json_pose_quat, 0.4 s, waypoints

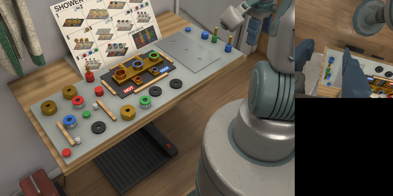R 334 -324 150, 0 0 -100, -5 100 0, 76. Camera -152 469 773, 57 -38 -73, -58 -81 -4
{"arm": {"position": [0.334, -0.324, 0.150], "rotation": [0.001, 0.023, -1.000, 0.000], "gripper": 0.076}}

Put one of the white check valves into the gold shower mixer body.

{"arm": {"position": [0.348, -0.172, 0.144], "rotation": [-0.002, 0.167, -0.986, 0.000], "gripper": 0.023}}
